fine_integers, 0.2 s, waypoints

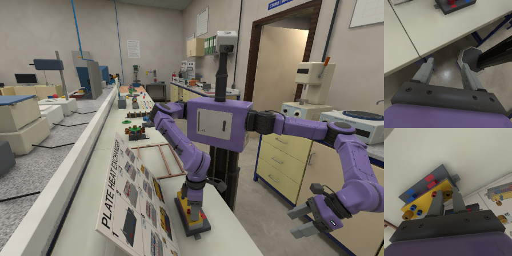R 520 106 1013, 0 0 -100, 90 43 0, 24. L 412 415 1032, 11 -67 -74, -99 -15 -1, 67. Base. Camera 957 326 1505, -83 -46 -33, -49 87 2
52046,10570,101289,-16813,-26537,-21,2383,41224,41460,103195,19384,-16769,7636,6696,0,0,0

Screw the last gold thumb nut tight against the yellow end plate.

52080,10622,101291,-24624,-19516,-16,1922,41245,41457,103184,19383,-16768,7634,6696,0,1,3
